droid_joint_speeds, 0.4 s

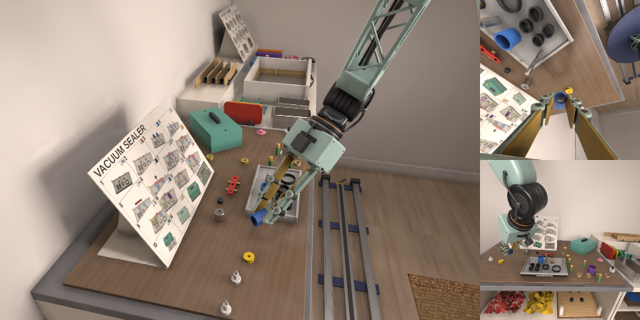R joints 65 30 124 49 54 28, 447 -395 118, 46 47 -76, -74 67 -3, 31. Torso joints 69. Base. Camera 387 225 674, 17 -82 -55, -97 -22 2

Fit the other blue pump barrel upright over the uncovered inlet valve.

[-0.26, -0.39, -0.10, -0.63, -0.46, 0.54, 1.00, 0.000, 0.000, 0.000, 0.000]
